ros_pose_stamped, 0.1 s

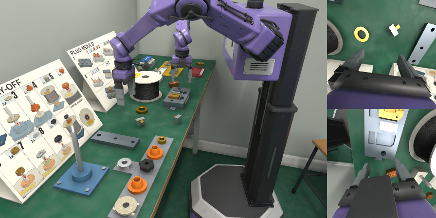R 328 -107 69, 0 1 -100, 100 9 0, 72. L 549 176 106, 0 -1 -100, 24 97 -1, 94. Base. Camera 340 1093 553, 6 -88 -48, -100 -6 -1
right_pose: {position: {x: 0.3283, y: -0.1073, z: 0.0692}, orientation: {x: -0.674, y: -0.739, z: -0.005, w: 0.003}}
right_gripper: {position: 0.0718}
left_pose: {position: {x: 0.5488, y: 0.1755, z: 0.1059}, orientation: {x: -0.122, y: -0.993, z: 0.003, w: 0.001}}
left_gripper: {position: 0.0940}
base: {forward: 0.0000, left: 0.0000, turn_left: 0.000}

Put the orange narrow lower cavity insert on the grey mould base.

right_pose: {position: {x: 0.3534, y: -0.1601, z: 0.0591}, orientation: {x: -0.618, y: -0.786, z: -0.001, w: 0.001}}
left_pose: {position: {x: 0.5490, y: 0.1754, z: 0.1061}, orientation: {x: -0.122, y: -0.993, z: 0.003, w: 0.001}}
